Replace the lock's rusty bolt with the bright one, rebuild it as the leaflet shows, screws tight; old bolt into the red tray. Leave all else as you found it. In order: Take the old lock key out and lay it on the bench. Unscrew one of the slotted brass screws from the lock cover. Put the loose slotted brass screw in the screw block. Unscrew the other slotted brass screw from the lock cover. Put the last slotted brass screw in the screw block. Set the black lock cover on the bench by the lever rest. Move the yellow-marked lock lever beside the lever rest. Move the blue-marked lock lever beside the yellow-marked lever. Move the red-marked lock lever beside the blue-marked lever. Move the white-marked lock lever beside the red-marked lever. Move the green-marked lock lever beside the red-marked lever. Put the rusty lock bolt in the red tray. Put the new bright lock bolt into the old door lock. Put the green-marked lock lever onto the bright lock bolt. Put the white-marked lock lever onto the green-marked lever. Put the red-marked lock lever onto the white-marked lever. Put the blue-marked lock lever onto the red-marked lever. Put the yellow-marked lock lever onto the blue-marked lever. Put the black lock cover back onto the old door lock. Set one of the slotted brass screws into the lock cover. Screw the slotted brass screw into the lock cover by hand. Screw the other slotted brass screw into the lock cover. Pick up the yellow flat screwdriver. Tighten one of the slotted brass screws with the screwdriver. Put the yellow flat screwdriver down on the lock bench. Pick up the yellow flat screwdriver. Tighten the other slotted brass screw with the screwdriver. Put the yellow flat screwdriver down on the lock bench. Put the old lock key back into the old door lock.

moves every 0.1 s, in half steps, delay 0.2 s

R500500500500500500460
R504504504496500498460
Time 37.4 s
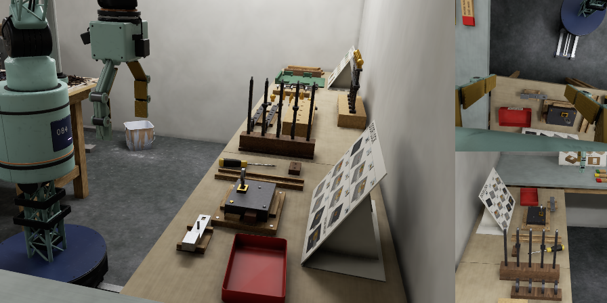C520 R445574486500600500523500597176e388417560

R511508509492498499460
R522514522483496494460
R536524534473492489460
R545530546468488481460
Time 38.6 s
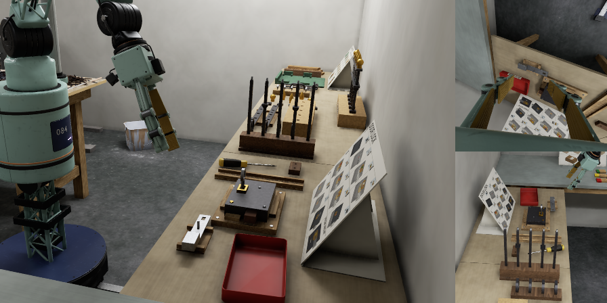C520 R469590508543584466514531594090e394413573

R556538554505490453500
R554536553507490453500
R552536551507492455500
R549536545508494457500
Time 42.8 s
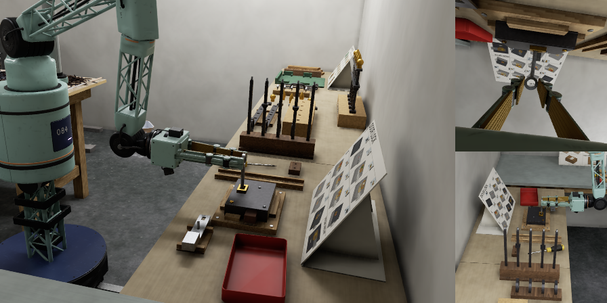C520 R513607531597506476524499597037e441485544

R478506498534512539500
R476508499534516541500
R476508499534520541500
R476506499534524539500
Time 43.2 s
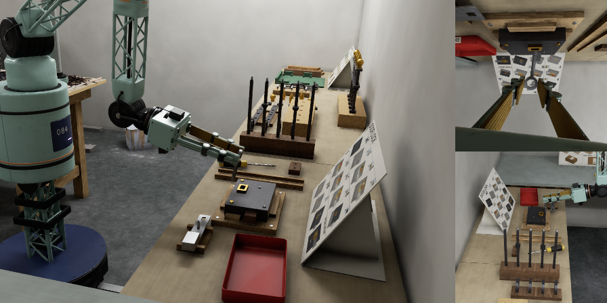C520 R510605530592530474531485594037e433461552

R476508497534526537500
R476508497532528537500
R478506498532530535500
R478504500529534531500
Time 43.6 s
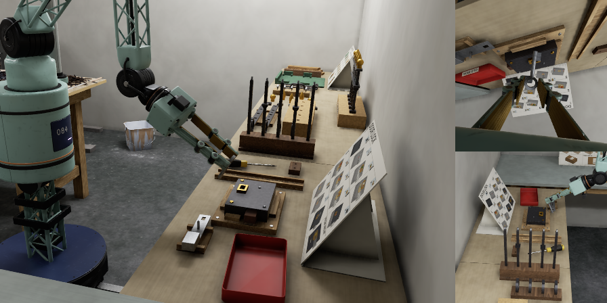C520 R504607530576558472551472582037e425441564

R477504496529536529500
R480506498527536527500
R480508498527536525500
R482508500527538523500
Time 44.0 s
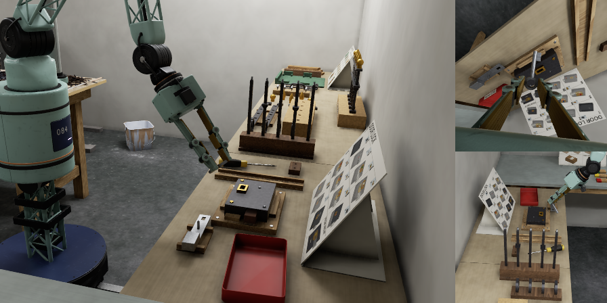C520 R499609529555579473574469560037e421430574

R482508498527540523500
R482510498527538523500
R483514496526540521500
R483522496526540521500
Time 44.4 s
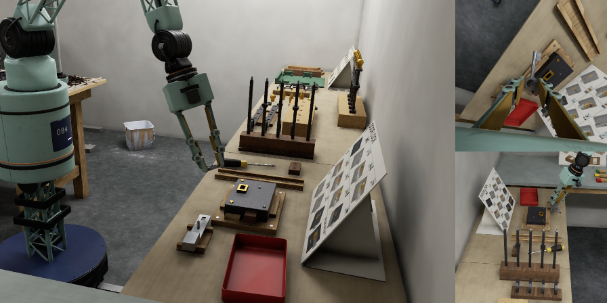C520 R494611529532592479592475530037e421428578

R482532498526540521500
R484544498524538520500
R486560499522532516500
R488578499517526512500
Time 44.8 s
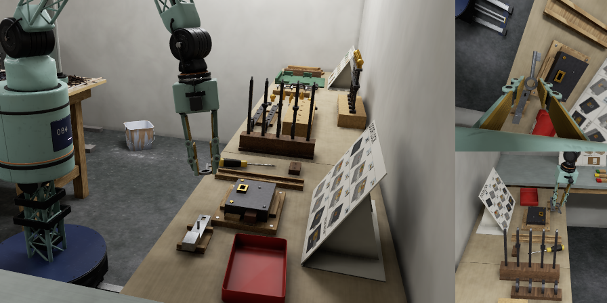C520 R490615529511599492599488497037e425434573

R494586499509516507500
R498582498502506502500
R500562500
R500542500
